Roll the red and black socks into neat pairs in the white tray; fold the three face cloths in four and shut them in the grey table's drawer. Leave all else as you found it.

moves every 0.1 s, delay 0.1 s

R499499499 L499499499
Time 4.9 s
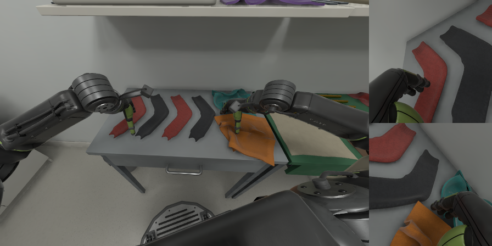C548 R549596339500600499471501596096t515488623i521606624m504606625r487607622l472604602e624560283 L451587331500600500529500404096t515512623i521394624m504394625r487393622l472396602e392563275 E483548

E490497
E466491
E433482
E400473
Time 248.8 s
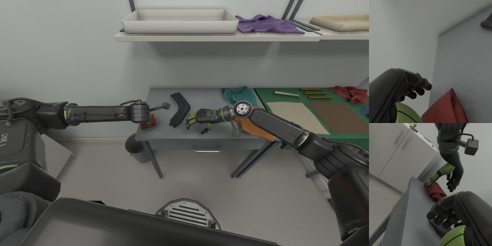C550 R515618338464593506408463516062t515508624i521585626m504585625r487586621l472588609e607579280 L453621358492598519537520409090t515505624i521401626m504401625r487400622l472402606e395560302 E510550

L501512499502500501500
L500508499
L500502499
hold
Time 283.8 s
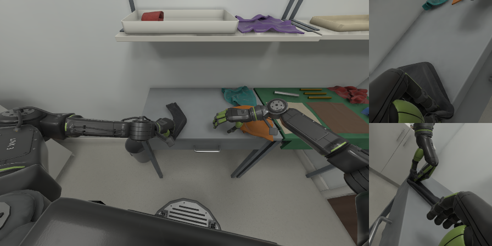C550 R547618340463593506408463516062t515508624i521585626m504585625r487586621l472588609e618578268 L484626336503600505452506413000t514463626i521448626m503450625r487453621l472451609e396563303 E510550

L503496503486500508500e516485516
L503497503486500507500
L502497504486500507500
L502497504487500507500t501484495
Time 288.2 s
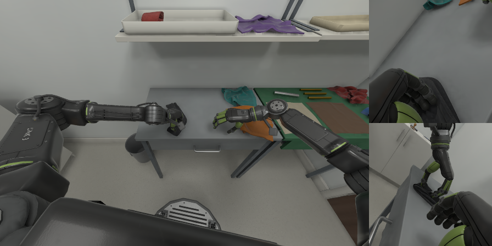C550 R547618340463593506408463516062t515508624i521585626m504585625r487586621l472588609e618578268 L492626350504600508452508413031t515476624i521430625m504431625r487430621l472428609e404562310 E510550

hold
hold
Lt501500500
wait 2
L499498499506500497500
L498497498512500494500t500501500m500499500
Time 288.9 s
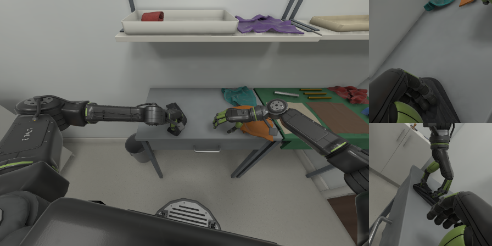C550 R547618340463593506408463516062t515508624i521585626m504585625r487586621l472588609e617578268 L492626350506599511452512413031t515476624i521430625m504431625r487430621l472428609e403563309 E510550

L497497496514500492500
L497497495515500492500
L497497495515500492500
L497497495514500492500r500503500l500503500
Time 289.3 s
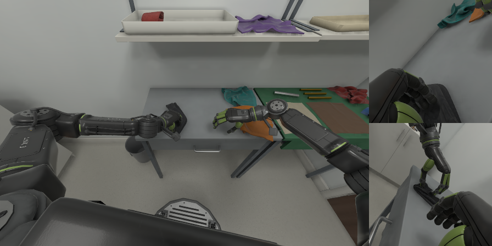C550 R547618340463593506408463516062t515508624i521585626m504585625r487586621l472588609e618578268 L491624350517593532455536418032t515477624i521430625m504430625r487430621l472428609e397571302 E510550

L497498496510500494500t500495499i500503499m500502499r500505500l500506500e492510489
L497499496507500496500t501489498i500506499m500503499e495506493
L498500495506500497500t501486497i499507499m500504499e496506494
L497500495507500497500r500502500
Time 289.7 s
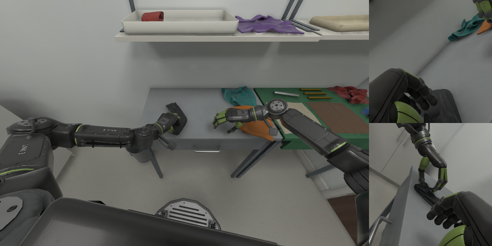C550 R547618340463593506408463516062t515508624i521585626m504585625r487586621l472588609e618578268 L490624348523587543458549424019t516468623i521435624m504432624r487435621l472434609e394574298 E510550

L497500496508500496500t500493498i500504499m500503499r500503500l500502500
L497500496508500495500t500496499i500504499m500504500r500503500l500503500
L497500495509500495500t500497500r500503500
L497500495508500496500l500502500
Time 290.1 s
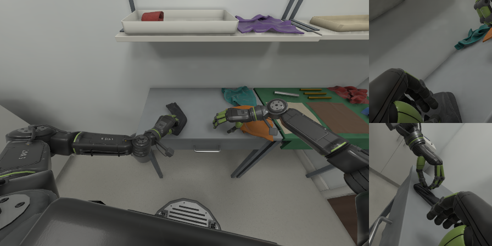C550 R547618340463593506408463516062t515508624i521585626m504585625r487586621l472588609e618578268 L489624347529579553462561430007t516460621i521440623m504437624r487438621l472436609e392579294 E510550

L498500496503500498500t500497500i500502500m500502500r500502500l500502500
L499500498497500502500t499506503i500498502m500503501r500504500l500504500
L500499499492500505500t499505503i500499502m500503501
L501499500488500507500t499504503i500500502m500504501
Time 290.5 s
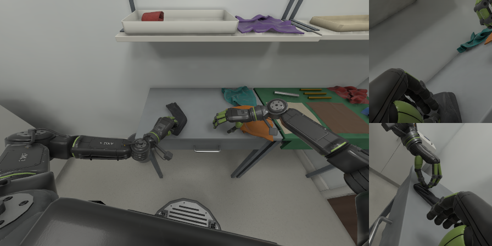C550 R547618340463593506408463516062t515508624i521585626m504585625r487586621l472588609e618578268 L489624346526583550460556427009t515464624i521440625m504440625r487442621l472440609e392578294 E510550

L502499501486500508500t499500501i500504500m500504500
L502499501485500508500t500497499i500502499m500501499r500503500l500503500
L501499501486500507500t501491497i500505498m500503499r500505500l500505500e509480516
L501498501486500507500t501486495i500507497m500504498
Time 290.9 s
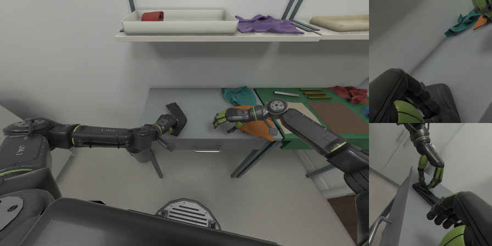C550 R547618340463593506408463516062t515508624i521585626m504585625r487586621l472588609e618578268 L489625346518593533455537419003t515461623i521443624m504443625r487445621l472443609e395571300 E510550

L501498501486500508500i500506498m500504499
L501499501485500508500i500504499
L501500501485500508500t501495498
L501500501486500508500t500508503i500500501m500498501r500496500l501496500
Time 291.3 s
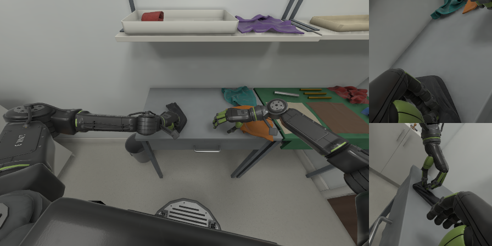C550 R547618340463593506408463516062t515508624i521585626m504585625r487586621l472588609e618578268 L489625346506599512452514413000t515455621i521445624m504446624r487448621l472446609e399564306 E510550

L501500501486500508500t500504502i500499501m500499501r501500500l501500500
L501499501486500507500t500507503i500498501m500498502r500498500l500498500
L501499502486500507500i500499500m500499501r500498500l500498500
L501500502486500508500m500499500r500497500l500497500
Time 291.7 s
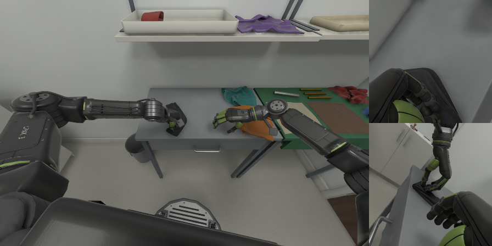C550 R547618340463593506408463516062t515508624i521585626m504585625r487586621l472588609e618578268 L489625347493599488452487413003t515462625i521443625m504444626r487445621l472443609e406559311 E510550

L501501501486500508500t500502500
L501500501486500508500t500502500i500498501m500498500r500497500l500497500
L501500500486500508500i500498500e521494511
L501500500487499507500t500504500i500496500m500496500r500496500l500496500
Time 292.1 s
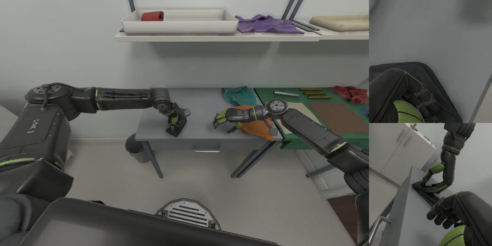C550 R547618339463593506408463516062t515508624i521585626m504585625r487586621l472588609e618578268 L489626346483594470454466418006t515464625i521442625m504443625r487442621l473440609e414556316 E510550

L500500499491500504500
L499500497497500501500t500505500i500495500m500495500r500496500l500496500
L497499492503500499500i500496501
L497499489507500497500t500504500i500494501m500496501r500496500l500496500
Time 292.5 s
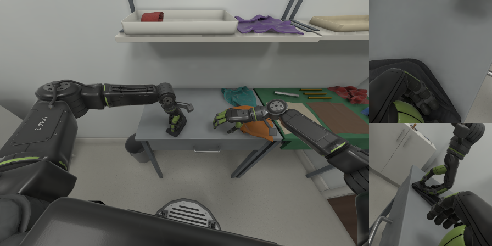C550 R547618339463593506408463516062t515508624i521585626m504585625r487586621l472588609e617578268 L488626345480591464456459420016t515468625i521438625m504438625r487438621l472435609e416556317 E510550

L497499487507500496500i500495500m500497500
L498499487506500496500t500504500i500493500m500496500r500496500l500496500
L498500487506500497500
L498500487505500497500t500504500i500493500m500496500r500496500l500496500e491500495
